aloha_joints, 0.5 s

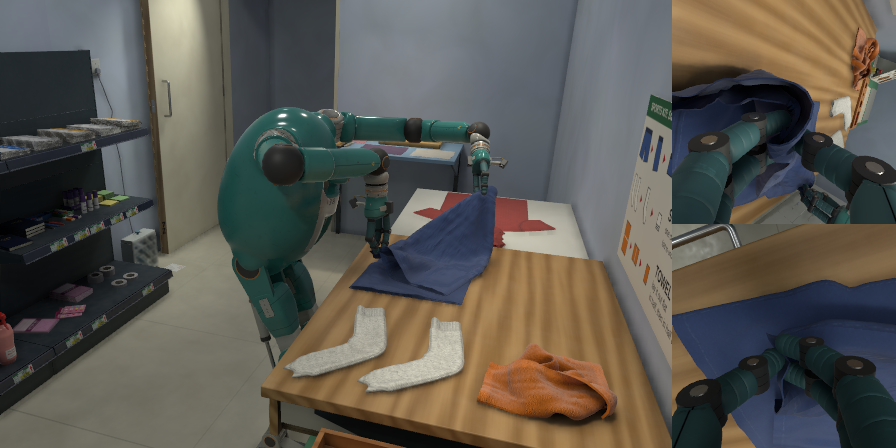R joints 75 90 -59 136 90 -82 -10, 354 -279 938, 8 -1 -100, 26 96 1, 0, tips 0 -8 145, 12 2 147, -12 5 147. L joints 90 50 -59 77 -65 57 -41, 609 19 1039, 16 -75 -64, 12 -63 77, 0, tips 0 10 145, 12 -3 147, -12 -2 146. Torso joints 458. Base. Camera 616 -1621 1476, -26 91 -33, 96 28 3
[1.565, 0.876, -1.030, 1.336, -1.133, 0.994, -0.724, 0.00, 0.000, 0.010, 0.145, 0.012, -0.003, 0.147, -0.012, -0.002, 0.146, 1.312, 1.571, -1.022, 2.367, 1.568, -1.435, -0.166, 0.00, 0.000, -0.008, 0.145, 0.012, 0.002, 0.147, -0.012, 0.005, 0.147, 0.458, 0.000, 0.000, 0.000]

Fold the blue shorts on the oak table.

[1.528, 0.938, -1.021, 1.426, -1.133, 0.974, -0.708, 0.00, 0.000, -0.013, 0.132, 0.012, 0.017, 0.136, -0.012, 0.016, 0.136, 1.326, 1.717, -0.954, 2.339, 1.591, -1.378, -0.387, 0.00, 0.000, 0.017, 0.131, 0.012, -0.020, 0.135, -0.012, -0.015, 0.136, 0.458, 0.000, 0.000, 0.000]
